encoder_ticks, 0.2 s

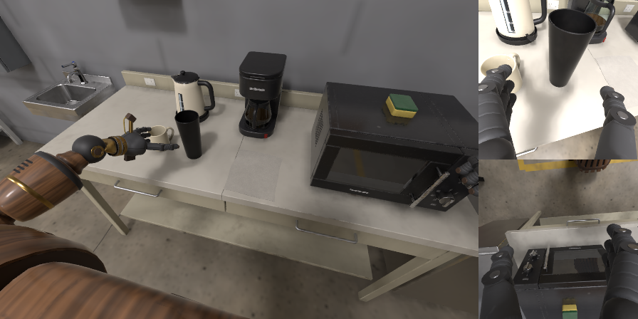R joints -3 147 115 -37 66 105, 436 -369 399, 0 0 -100, 0 100 0, 126, tips 0 -75 145, 23 74 147, 0 74 147, -23 74 147. L joints -4 63 104 -107 32 -98, 621 444 166, 82 -28 -49, -29 -96 6, 125, tips 0 71 146, 23 -71 147, 0 -71 147, -23 -71 147. Torso joints 838. Camera 129 21 663, 68 17 -71, 25 -97 0
2011,3717,3356,1630,2801,3239,126,0,-75,145,23,74,147,0,74,147,-23,74,147,1998,2761,3232,825,2413,935,125,0,71,146,23,-71,147,0,-71,147,-23,-71,147,838

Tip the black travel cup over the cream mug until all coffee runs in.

2010,3717,3356,1630,2801,3239,126,0,-75,145,23,74,147,0,74,147,-23,74,147,1990,2647,3207,789,2325,839,115,0,69,146,23,-69,147,0,-69,147,-23,-69,147,838
